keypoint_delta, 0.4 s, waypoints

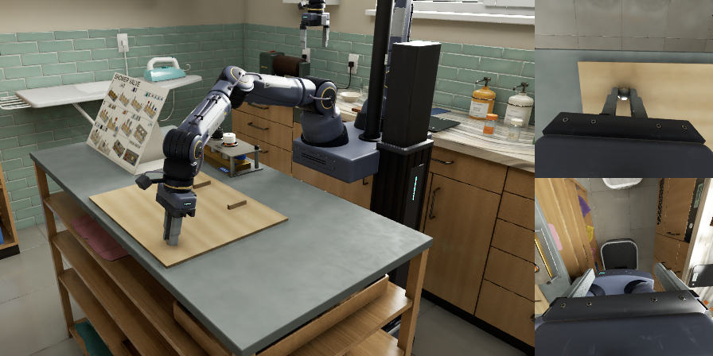R 188 197 1862, 0 100 0, 76 0 65, 110. L -221 540 930, -16 98 -12, -59 0 81, 21. Base. Camera 563, 0 38 92, 100 -1 0

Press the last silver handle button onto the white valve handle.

R500500500500500500500500500 L507464543505501493494501509 B501500500
